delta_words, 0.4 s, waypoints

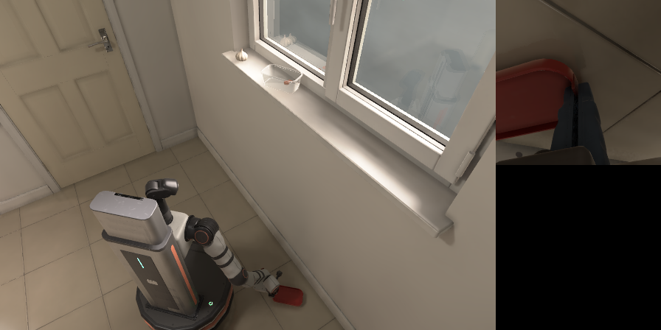R 42 1795 756, 4 98 21, -98 0 21, 2. Camera 1833, -4 71 70, 100 6 0

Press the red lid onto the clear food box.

R left 1 up 107 close 2
